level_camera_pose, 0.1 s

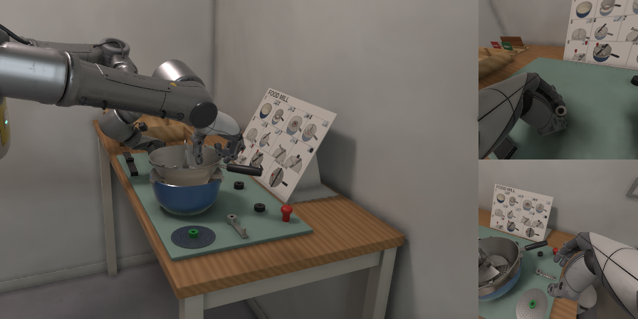R -46 322 912, -17 90 39, 92 0 40, 45, tips 14 20 134, 26 81 135, 7 81 136, -11 43 71. L -218 526 1332, 44 89 -16, -36 1 -93, 18, tips 16 -33 135, 26 -67 135, 7 -67 135, -11 -43 71. Base. Camera 560, 1 34 94, 100 -4 0
R488580478483590539592500540045t500500500i500500500m500500500r500500500 L446632583544589484464501407018t500500500i500500500m500500500r500500500 B500500500

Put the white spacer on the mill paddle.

L446631583544589484464501407001t501486496i499506499m500506498r500500498
